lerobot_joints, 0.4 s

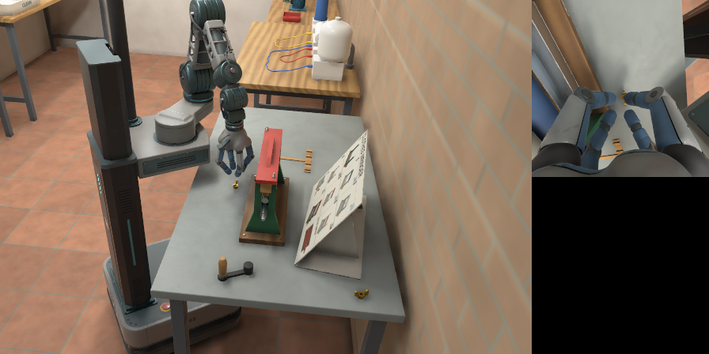R joints -39 129 14 129 -2 35 -172, 200 -199 855, 3 -2 -100, 11 99 -1, 26, tips 0 -23 158, 23 0 157, 0 22 158, -22 0 158. Torso joints 569. Base. Camera -369 -1373 1693, 42 72 -55, 88 -48 5
{"j1.pos": -38.6, "j2.pos": 128.6, "j3.pos": 14.4, "j4.pos": 129.2, "j5.pos": -2.0, "j6.pos": 35.4, "j7.pos": -172.4, "grip.pos": 16, "thumb_x.pos": 0.0, "thumb_y.pos": -22.8, "thumb_z.pos": 157.7, "index_x.pos": 22.6, "index_y.pos": 0.0, "index_z.pos": 157.3, "middle_x.pos": 0.0, "middle_y.pos": 22.5, "middle_z.pos": 157.6, "ring_x.pos": -22.4, "ring_y.pos": 0.0, "ring_z.pos": 157.7, "t1.pos": 569.3, "forward.pos": 0.0, "left.pos": 0.0, "turn_left.pos": 0.0}

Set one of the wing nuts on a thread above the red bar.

{"j1.pos": -48.0, "j2.pos": 130.5, "j3.pos": 19.8, "j4.pos": 127.9, "j5.pos": -0.4, "j6.pos": 32.4, "j7.pos": -172.5, "grip.pos": 16, "thumb_x.pos": 0.0, "thumb_y.pos": -22.4, "thumb_z.pos": 158.2, "index_x.pos": 23.1, "index_y.pos": 0.0, "index_z.pos": 157.7, "middle_x.pos": 0.0, "middle_y.pos": 22.4, "middle_z.pos": 157.1, "ring_x.pos": -22.3, "ring_y.pos": 0.0, "ring_z.pos": 157.4, "t1.pos": 568.2, "forward.pos": 0.0, "left.pos": 0.0, "turn_left.pos": 0.0}
